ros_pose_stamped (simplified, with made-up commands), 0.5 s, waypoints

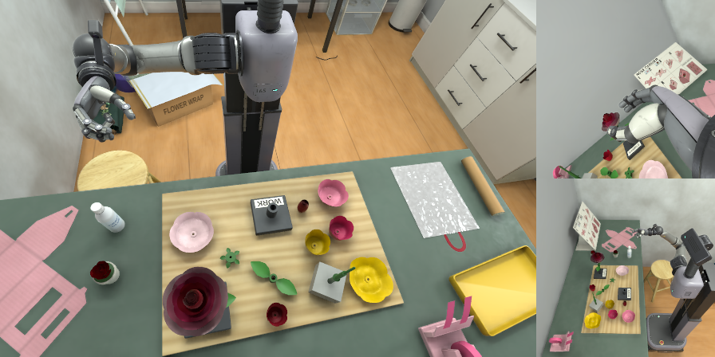R 401 -346 1319, 69 72 -8, 72 -70 -2, 37, tips 13 15 105, 20 63 105, 5 65 105, -9 34 55. Base. Camera 761 -179 1713, -47 18 -86, 18 98 10
pose: {position: {x: 0.4013, y: -0.3455, z: 1.3191}, orientation: {x: -0.681, y: -0.280, z: -0.620, w: 0.272}}
gripper: {position: 0.0366}
thumb: {thumb_x: 0.0127, thumb_y: 0.0147, thumb_z: 0.1046}
index: {index_x: 0.0198, index_y: 0.0629, index_z: 0.1054}
middle: {middle_x: 0.0051, middle_y: 0.0649, middle_z: 0.1054}
ring: {ring_x: -0.0085, ring_y: 0.0340, ring_z: 0.0554}
base: {forward: 0.0000, left: 0.0000, turn_left: 0.000}

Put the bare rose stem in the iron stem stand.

pose: {position: {x: 0.4821, y: -0.2384, z: 1.3091}, orientation: {x: -0.662, y: -0.304, z: -0.616, w: 0.300}}
gripper: {position: 0.0278}
thumb: {thumb_x: 0.0128, thumb_y: 0.0181, thumb_z: 0.1047}
index: {index_x: 0.0196, index_y: 0.0602, index_z: 0.1055}
middle: {middle_x: 0.0051, middle_y: 0.0608, middle_z: 0.1053}
ring: {ring_x: -0.0082, ring_y: 0.0336, ring_z: 0.0555}
base: {forward: -0.0004, left: 0.0002, turn_left: 0.000}
